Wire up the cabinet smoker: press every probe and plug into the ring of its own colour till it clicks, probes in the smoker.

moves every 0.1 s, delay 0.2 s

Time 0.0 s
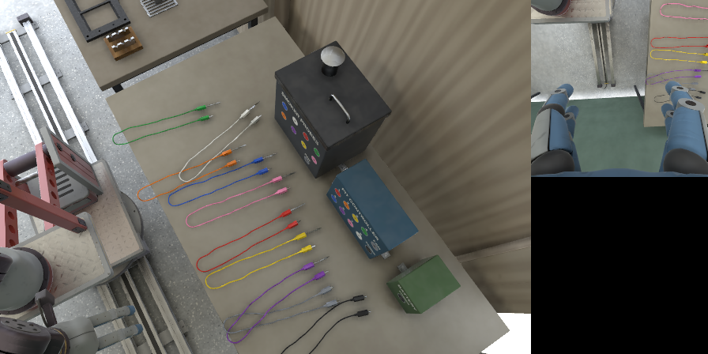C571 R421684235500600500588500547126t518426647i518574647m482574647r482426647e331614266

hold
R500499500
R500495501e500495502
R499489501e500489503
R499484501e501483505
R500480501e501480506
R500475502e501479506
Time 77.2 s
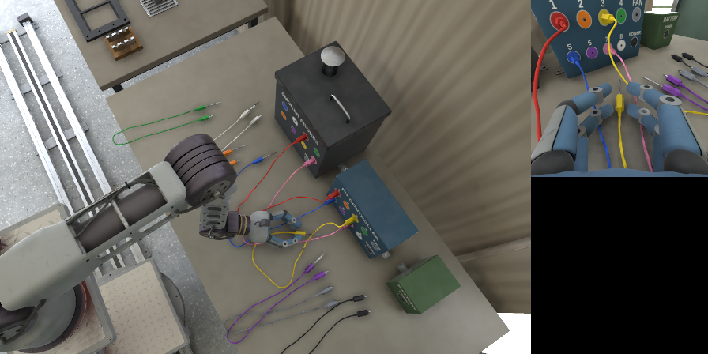C571 R519784303594534495495500400017t518483646i518517647m482517646r482483647e467668310

Rt500500501i500501500m500500501r500499500
hold
Rt500500501i500499501r500501501
Rt500504500i500496501m500496500r500504501
Rt500506500m500495500
Rt500506500i500494500m500494500r500506500
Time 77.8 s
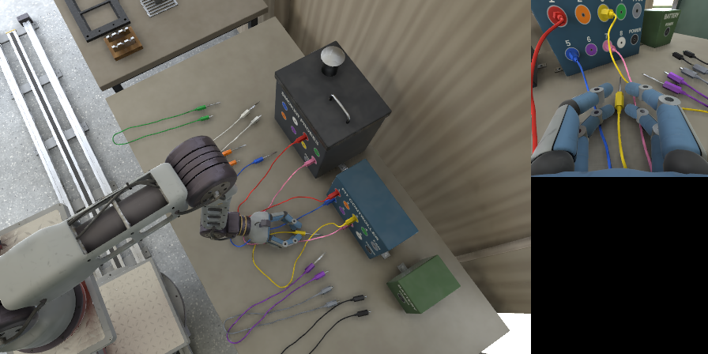C571 R519785303594534495495500400015t518484647i518516647m482515647r482484647e467669309

Rt500506500i500494500m500494500r500507500
Rt500506499i500494499m500494499r500507499
Rt500506500i500494500m500494500r500508499
Rt500505500i500494500m500499500r500503499
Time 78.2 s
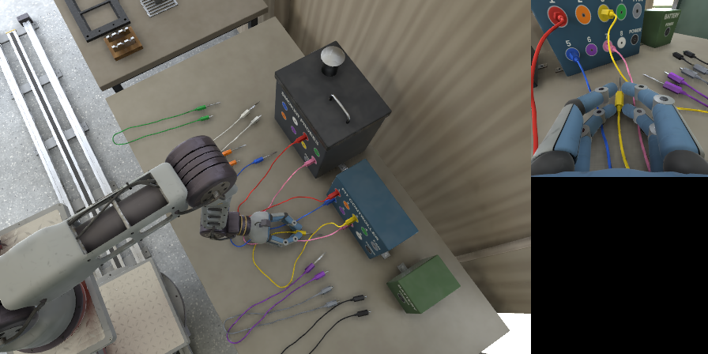C571 R519785303594534496495500400001t518492647i518509647m482510647r482489648e467669309

Rt500505500i500494500
Rt500503499i500495498m500495498r500506498
Rt500507497i500490495m500489496r500512496
Rt500511494i500485492m500484493r500517493
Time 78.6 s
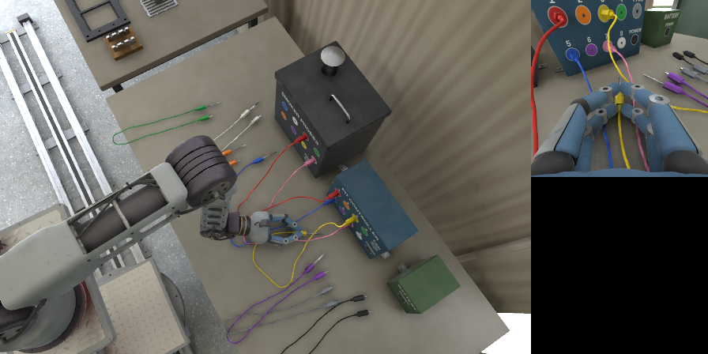C571 R520785303594534496495500400000t518495648i518507649m482509648r482489648e467669309

Rt500512494i500483491m500483492r500519492
hold
hold
Ri500483492
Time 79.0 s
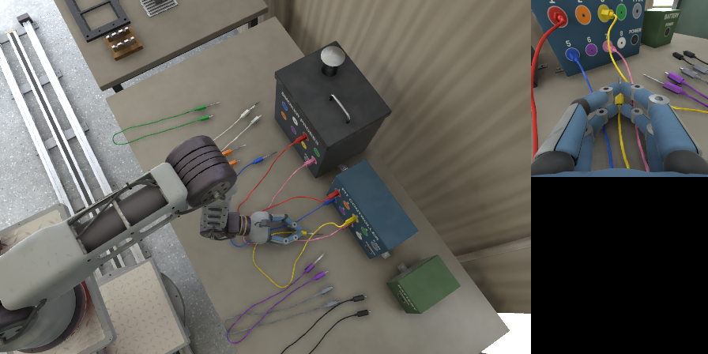C571 R520785303594534496495500400000t518496647i518507648m482508648r482491648e467669309

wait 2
R493498500
R485495500
R479491501
R476488501m500482492
R478485502
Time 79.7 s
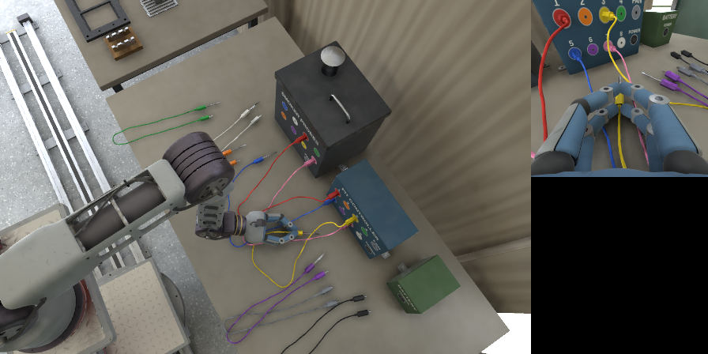C571 R514783303594534495495500400000t518496647i518507648m482508648r482491648e465667312

R484485501
R492490500
hold
hold
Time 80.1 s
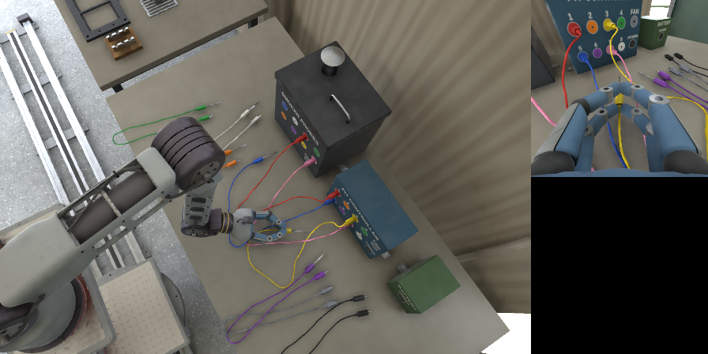C571 R507777303594534496495500400000t518496647i518507648m482508648r482491648e461662317

R500500500
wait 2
R500493500
R500483500
R500470500
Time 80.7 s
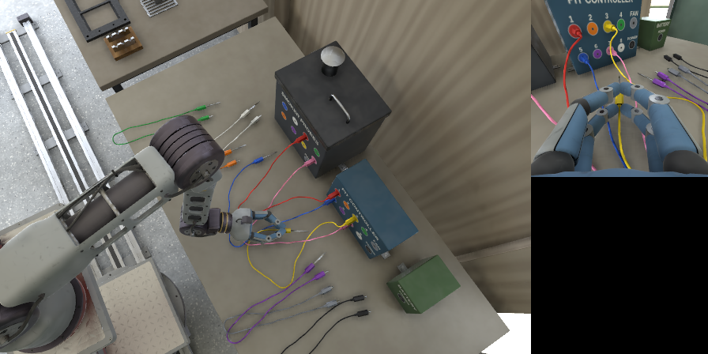C571 R507776303594534495495500400000t518496647i518507648m482508648r482491648e461661317

R500460500
R500453500500498500500
R500450499500494500500
R499450504500490500500
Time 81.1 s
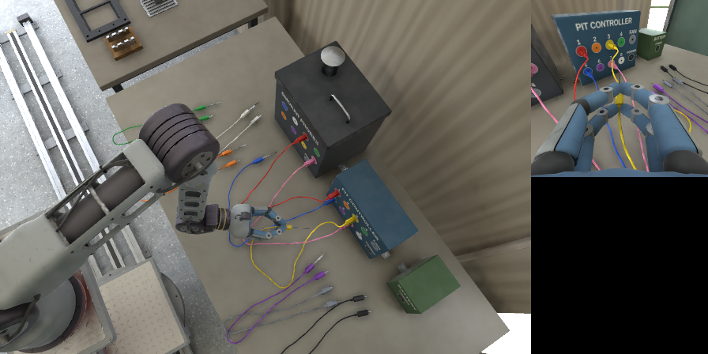C571 R507760303594534497496500400000t518496647i518507648m482508648r482491648e460645315

R498453512500488499500
R496465525500486499500
R493481538500484500500
R491493547500483500500
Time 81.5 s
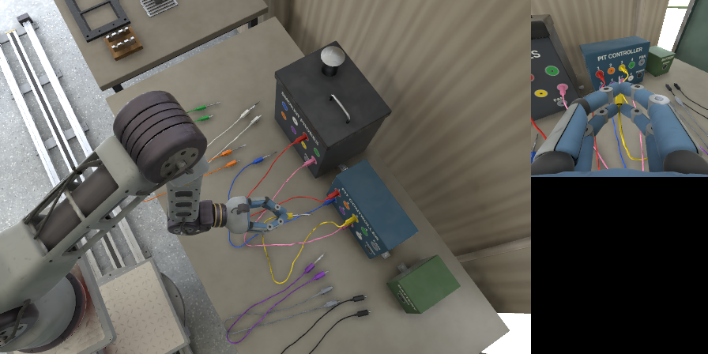C571 R506741309593534513513500401000t518496647i518507648m482508648r482491648e457625308

R491498549500483500500
R491499549500483500500
R491499549500484500500
R491499550500487500500
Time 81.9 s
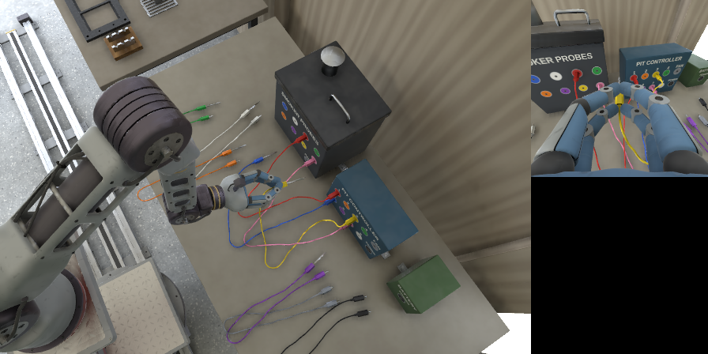C571 R502739330587534535537500407000t518496647i518507648m482508648r482491648e452623312

R491500550500489500500
R493507547500492500500
R496520541
R499532530
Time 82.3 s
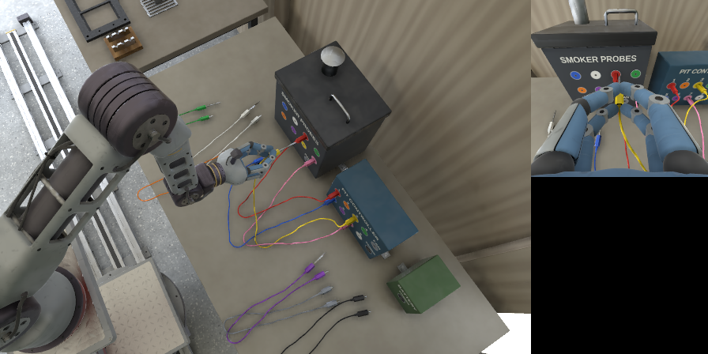C571 R499740352581534548552500414000t518496647i518507648m482508648r482491648e446624319

R502540516
R504539506
R504532503
R504519499
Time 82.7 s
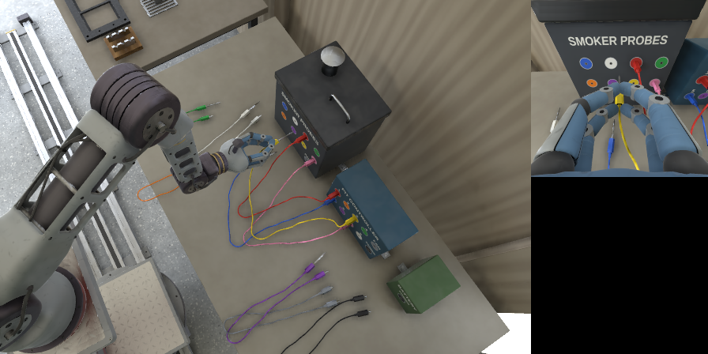C571 R499755360580534549552500415000t518496647i518507648m482508648r482491648e446639327

R505508494
R506502490
R506500490
R506500490
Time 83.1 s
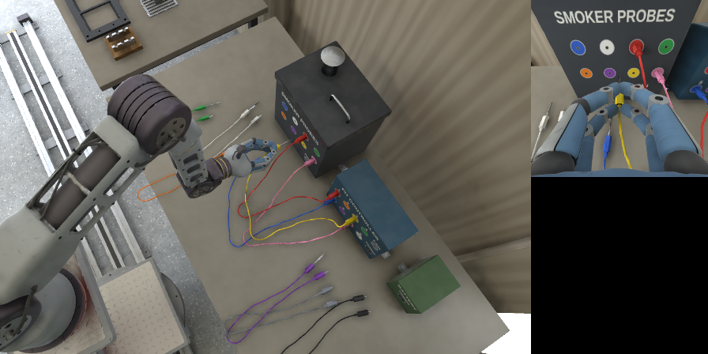C571 R501761359580534549552500415000t518496647i518507648m482508648r482491648e449644326

R505499491
R506500490
R506500491
R504500493
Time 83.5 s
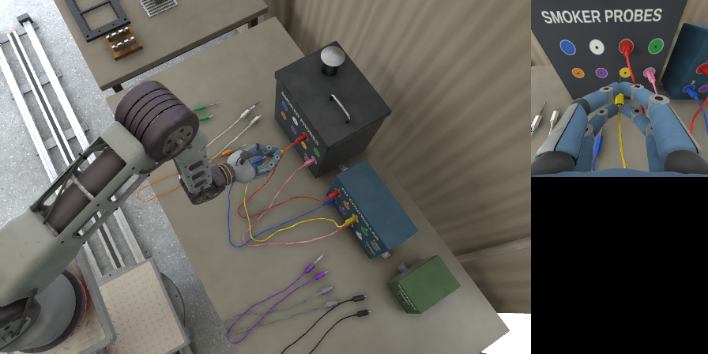C571 R504760354580534549552500415000t518496647i518507648m482508648r482491648e452644323

hold
R500500499
hold
hold
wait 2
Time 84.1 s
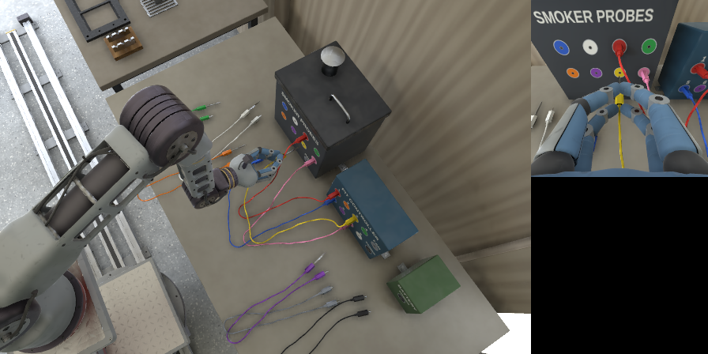C571 R505760353580534549552500415000t518496647i518507648m482508648r482491648e454644321

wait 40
R503499502500501500500
R506499504500501501500
R506499504
R505500502
R504500502
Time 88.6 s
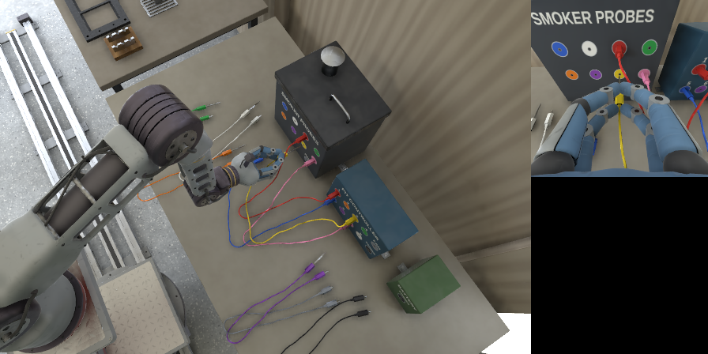C571 R506760354580535548551500414000t518496647i518507648m482508648r482491648e454643321

R503500502
R503500502
R503500502
R502500501
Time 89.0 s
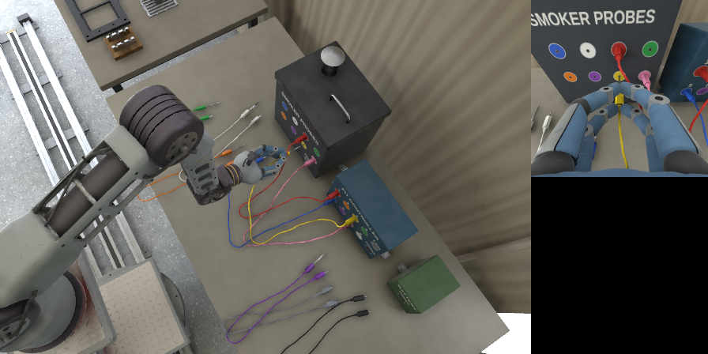C571 R508760355580535548551500414000t518496647i518507648m482508648r482491648e454643321

R501500500
hold
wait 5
R506500504
R512500507
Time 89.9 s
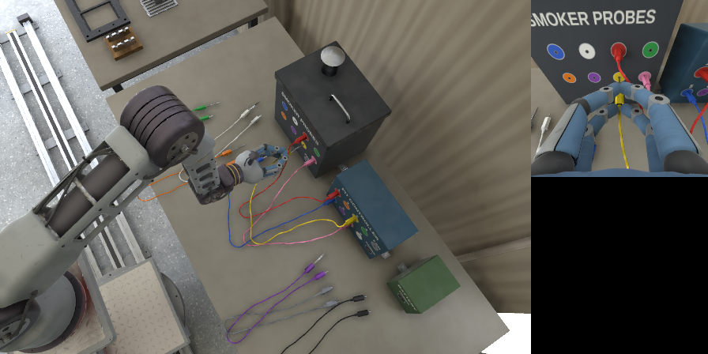C571 R508760355580535548551500414000t518496647i518507648m482508648r482491648e454643320

R515500508
R514499508
R515498509
R515499509
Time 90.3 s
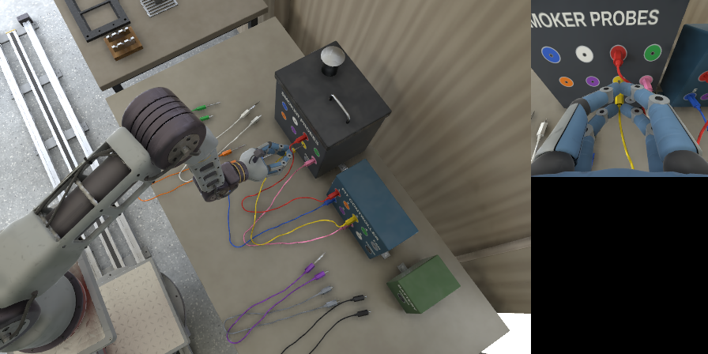C571 R513760357580535548551500414000t518496647i518507648m482508648r482491648e455644320

R518498511r500518492
R518499511
R517499510
R514499509
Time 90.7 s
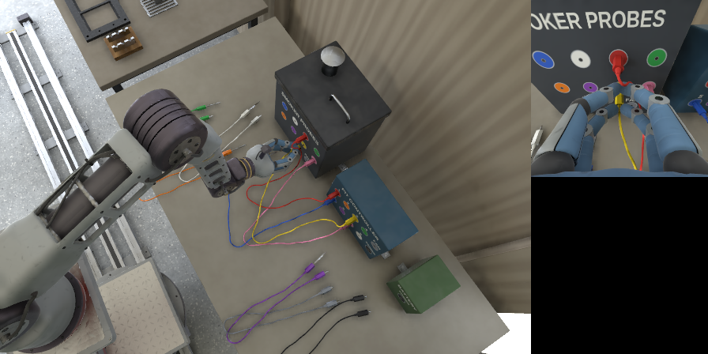C571 R517760360580536548551500414000t518496647i518507648m482508648r482491648e456644319

R511499507
hold
hold
hold
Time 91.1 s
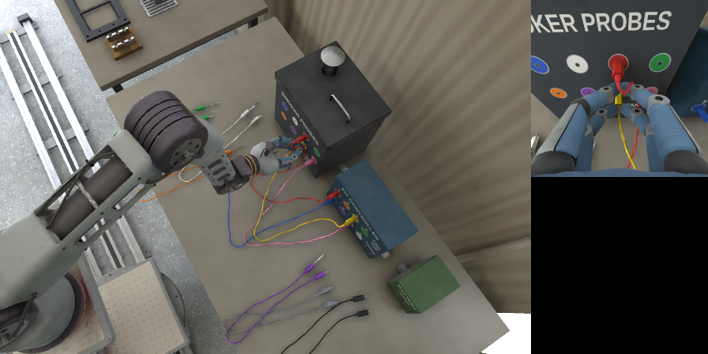C571 R519760361580537548551500414000t518496647i518507648m482508647r482490647e456644319

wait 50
R509499505
R504499503t500508496i500487494m500486494r500515494
R499499499t500496498i500500497m500499497r500503497
R492496496t500485499i500512499m500511499r500490499
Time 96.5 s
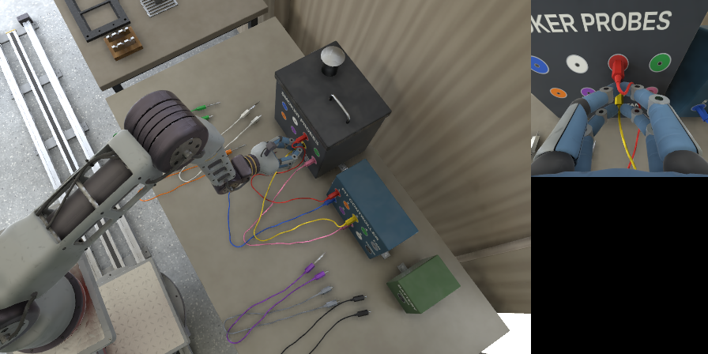C571 R519760361580537548551500414000t518496647i518507648m482508647r482490648e456644319

R485489493t500482500i500516500m500515500r500487499
R479478492500501499500i500517501m500515501r500486500
R475469494i500513499r500492500
R469465498500501500500i500509499m500503500r500497500
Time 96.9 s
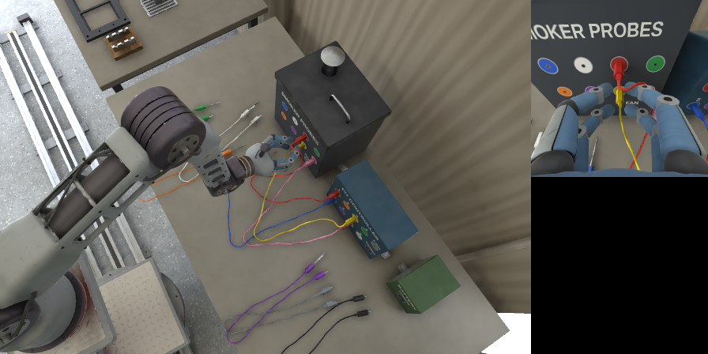C571 R514755359580535548551500414025t518479647i518520647m482520647r482480647e454639319

R465468502500502500500
R458486506i500501500
R454506509500502499500i500496500
R453519509500503499500
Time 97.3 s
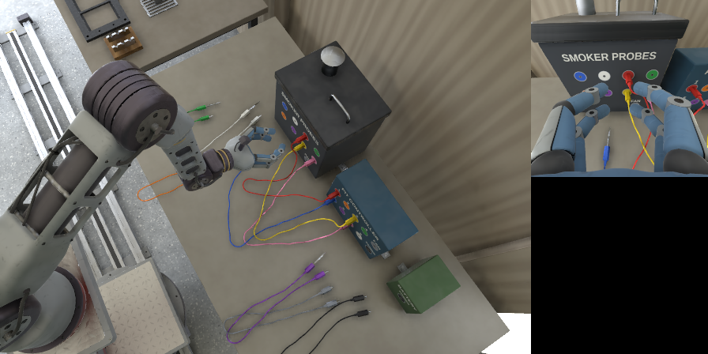C571 R499743359581535546549500413035t518477647i518528646m482523647r482477646e443627324

R454523509i500496500
R455526509500502500500
R455527509500502500500
R458530509500502500500
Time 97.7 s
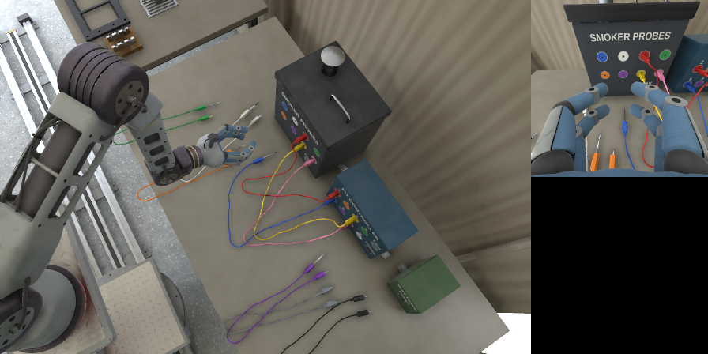C571 R479752363583534544547500412031t518477647i518524646m482523647r482477646e428636338

R464534509
R475540508500501500500
R486542507
R496537505
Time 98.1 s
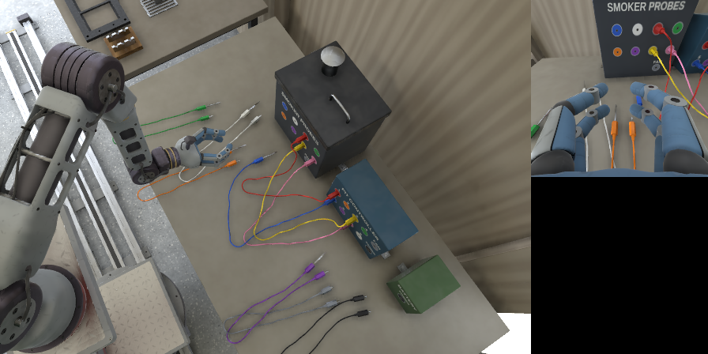C571 R463767367584534542545500411030t518477647i518523646m482523647r482477646e414651348

R501528503
R502515501
R501505500
hold
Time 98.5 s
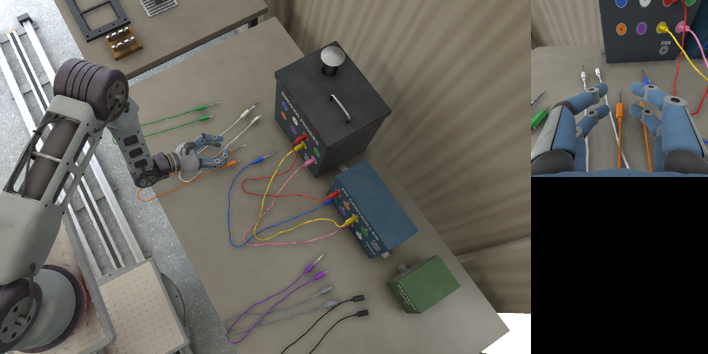C571 R463779368584534542544500410030t518477647i518523646m482523647r482477646e413663350

R501500500
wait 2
R495502498500502500500t500502500i500498501m500498500r500502500
R490505496500503500500t500505499i500496499m500494499r500505499
R491508497t500502500i500499500m500498500r500501500
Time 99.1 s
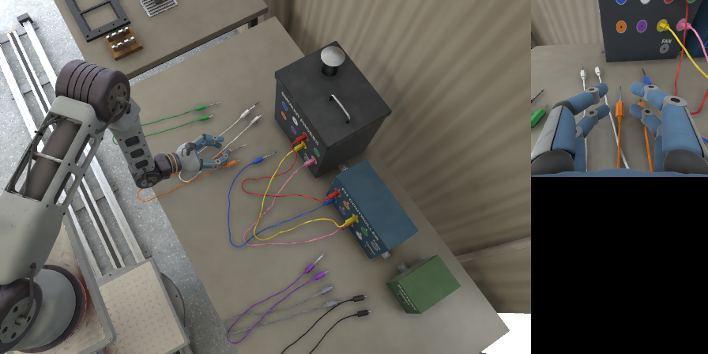C571 R463779368584534542544500410030t518477647i518523646m482523647r482477646e412663350

R497510499i500499500r500501500
R500511500
R501510500t500502500m500498500r500501500
R503505502t500504500i500496500m500497500r500504500
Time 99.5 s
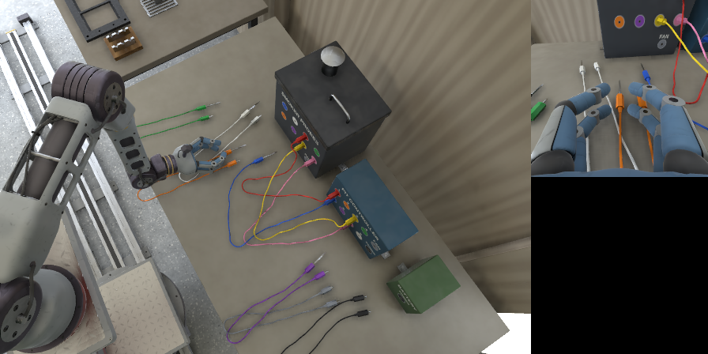C571 R460783367585534540542500409026t518479647i518521646m482520647r482479646e409667351

R506502503t500504499i500496499m500495499r500504499
R505501502t500501500i500499500m500499500r500500501
Rt500501500r500499500
Rt500504499i500496499m500496499r500504499
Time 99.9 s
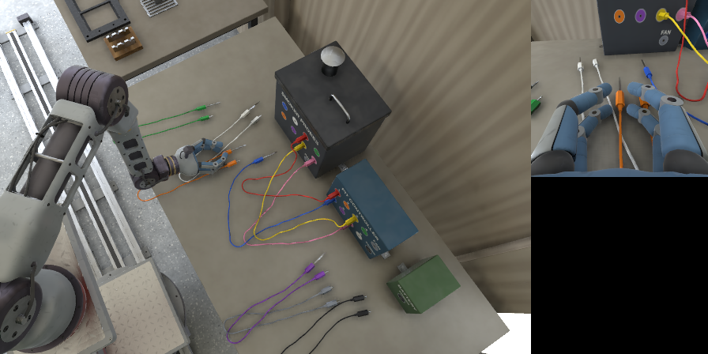C571 R462785367585534540542500409019t518483646i518518646m482517646r482482646e411669351

Rt500507498i500490497m500490497r500510497
Rt500509497i500487496m500487496r500513496
Rt500507497i500489496m500489496r500511496
Rt500506498i500492497m500492497r500508497
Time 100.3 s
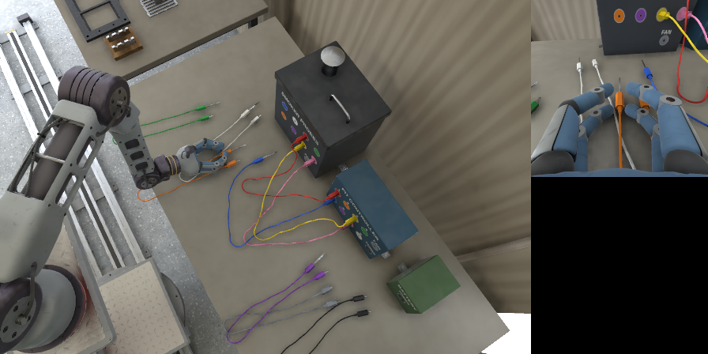C571 R462785368585534540542500409009t518488645i518513645m482511645r482487645e411669351

Ri500495499m500492497
hold
Rt500503499m500491497r500509497
hold
Rt500504499i500496499
Ri500495498m500491496
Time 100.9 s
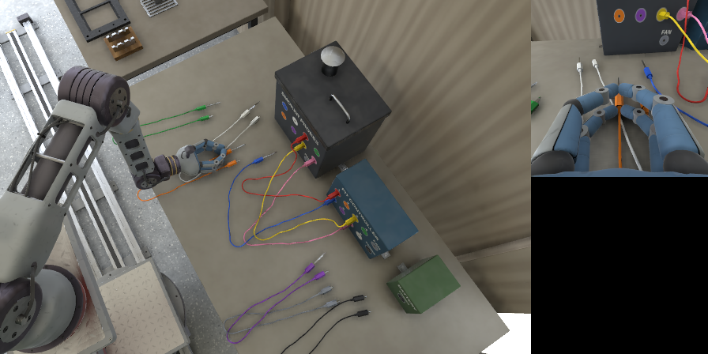C571 R462785368585534540542500409000t518493644i518506643m482509645r482490645e411669351

Rt500504499m500490496r500510497
hold
Rt500505498i500494498r500510496
Rm500489496r500511496
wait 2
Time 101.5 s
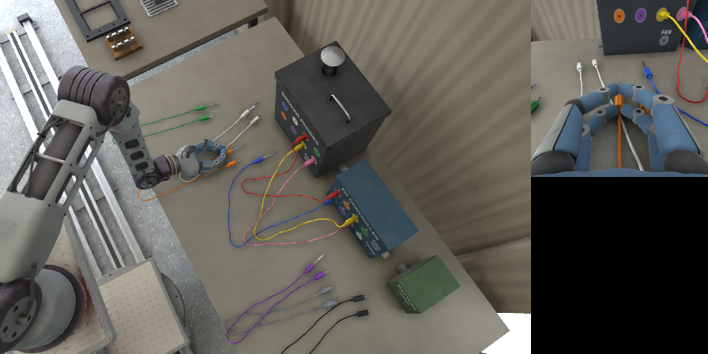C571 R462785368585534540542500409000t518494644i518506644m482509645r482490645e411669351

Rt500505498i500493497
hold
hold
Rm500488495
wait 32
R500490500
R500477500
R501464500
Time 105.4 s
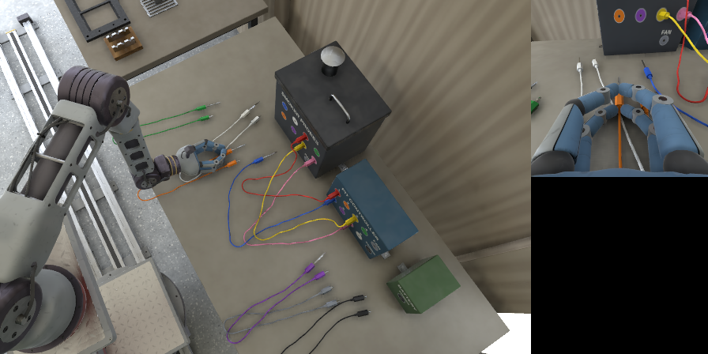C571 R462785367585534540542500409000t518494645i518506644m482509646r482490646e411667351

R503456501500499500500
R507450502500498500500
R512450503500497499500
R521454506501496499500
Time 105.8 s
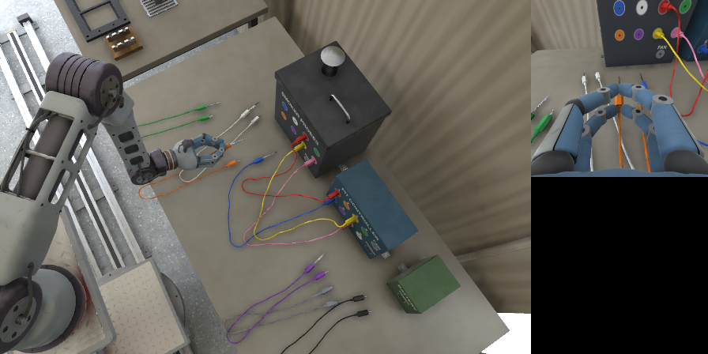C571 R462768368585535541543500410000t518494645i518506644m482508646r482490646e412649348

R530462510501496500500
R540476513500496500500
R545491515500497499500
R542509515r500512495
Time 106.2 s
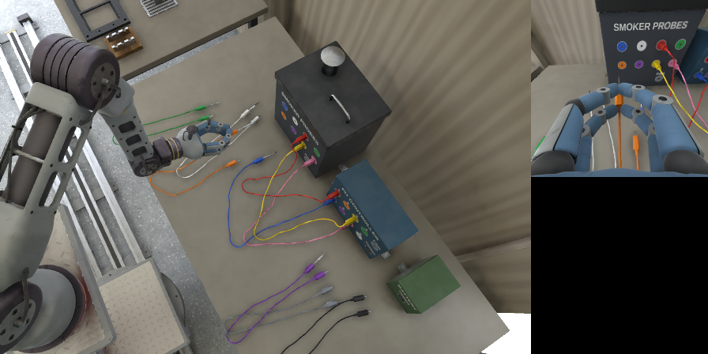C571 R473750371582534545548500412000t518494645i518506644m482508646r482490646e422633340

R533522513500499500500
R521527509
R511524505
R504515502
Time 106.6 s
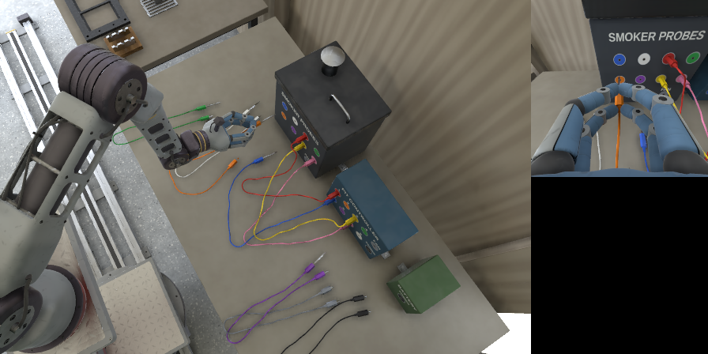C571 R489755377582534547550500413000t518494645i518506644m482509646r482490646e433641337

hold
hold
hold
R502500501
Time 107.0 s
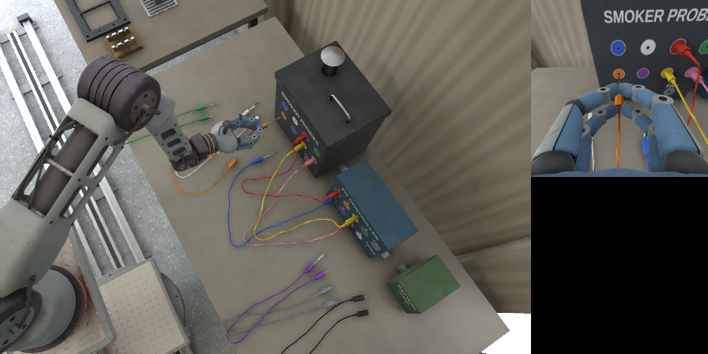C571 R491760378581534547550500414000t518494645i518506644m482509646r482490646e434645338

R504500502
R505500502
R504500503
R504500503
